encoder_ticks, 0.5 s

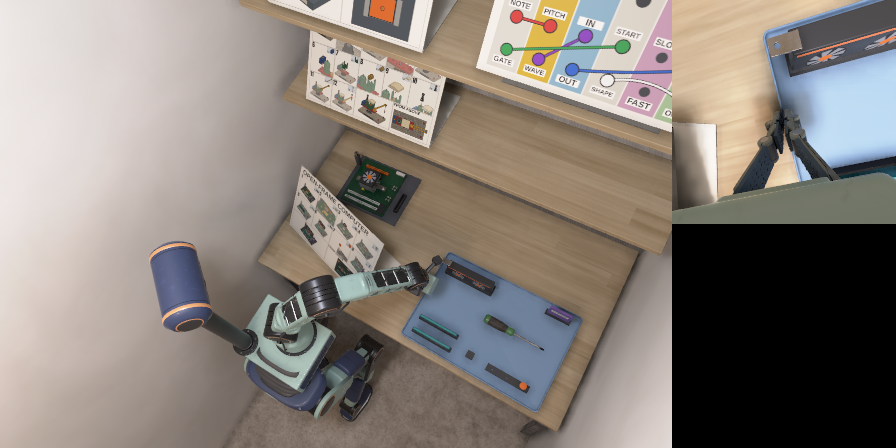R joints 68 27 29 117 -5 27 -38, 410 -297 29, 27 -1 -96, -1 -100 1, 3. Torso joints 261. Base. Camera -65 -619 1800, 26 37 -89, 52 -83 -19
2820,2351,2374,3382,1987,2357,1618,3,261,0,0,2048

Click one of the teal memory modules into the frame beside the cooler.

2816,2352,2377,3383,1987,2358,1617,0,261,0,0,2048
